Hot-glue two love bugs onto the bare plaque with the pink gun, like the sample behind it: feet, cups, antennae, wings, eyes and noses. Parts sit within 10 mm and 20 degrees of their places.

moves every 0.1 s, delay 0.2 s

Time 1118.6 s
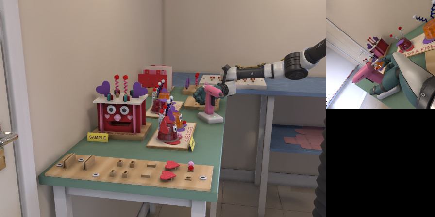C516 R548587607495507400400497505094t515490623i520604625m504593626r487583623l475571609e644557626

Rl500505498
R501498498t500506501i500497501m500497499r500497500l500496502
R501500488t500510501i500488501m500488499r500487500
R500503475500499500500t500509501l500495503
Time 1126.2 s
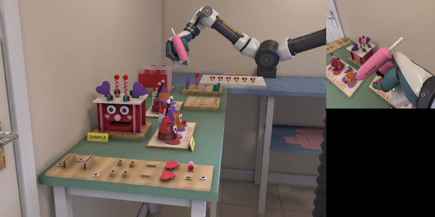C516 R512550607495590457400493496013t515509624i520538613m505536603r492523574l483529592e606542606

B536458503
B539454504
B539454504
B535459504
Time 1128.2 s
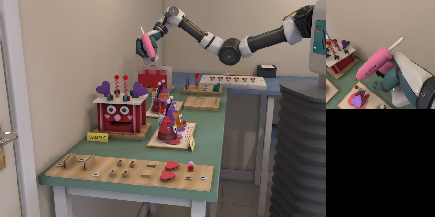C516 R479550632496590457400493494013t515509624i520538613m505536603r492523574l483529592e574543631

R492504520523507501500
R483518511524502502500
R476532505527497502500
R479546502530491498500
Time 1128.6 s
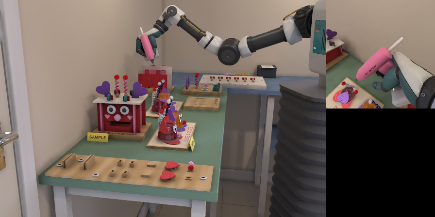C516 R478551641493597478400493501013t515509624i520538613m505536603r492523574l483529592e573542629

R487552503532487493500
R499550503532485488500
R507545500530484484500
R513536496527484482500
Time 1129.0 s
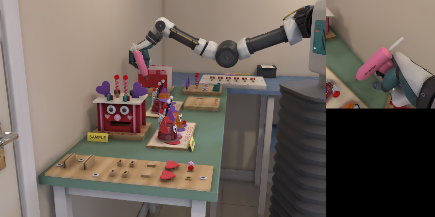C516 R470567645495599513401497490013t515509624i520538613m505536603r492523574l483529592e568543617

R514528494524485481500
R512518494518489485500
R510511495513492489500
R506503497506496494500
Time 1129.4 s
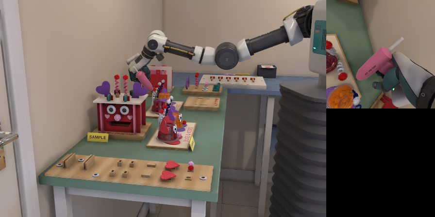C516 R474582646509588547407525473013t515509624i520538613m505536603r492523574l483529592e566544608

hold
hold
hold
Rt501510500i500497495m501498493
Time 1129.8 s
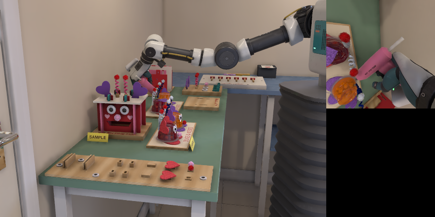C516 R476585645515580558412537470013t515509624i520538613m505536603r492523574l483529592e564543605

Rl505499496
Ri499497495l505499495
Ri499498495m500499498
Ri500498495m500498497
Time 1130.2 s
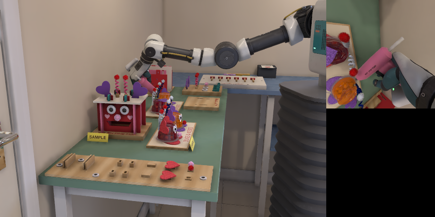C516 R476585645515580558412537470003t516518624i520535608m506535597r492523574l483529591e564543605

Ri500498495m499497496l506499496
Ri500498495l506499495
hold
hold
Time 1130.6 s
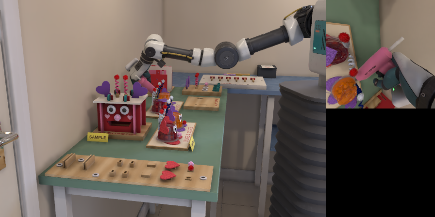C516 R476585645515580558412537470000t517519624i519532601m505534596r492523573l483528590e564543605

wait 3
Ri500500496m501500500
hold
Ri500500496m502500499
Ri500499496
R503496499i500498494
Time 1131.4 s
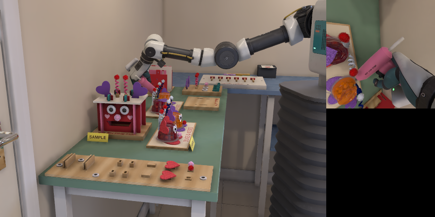C516 R476585645515580558412537470000t517519624i519532597m506535597r492523573l483528589e564543605

Ri500497494m499499498
R502497499
hold
R502498500
R504502502500499501500
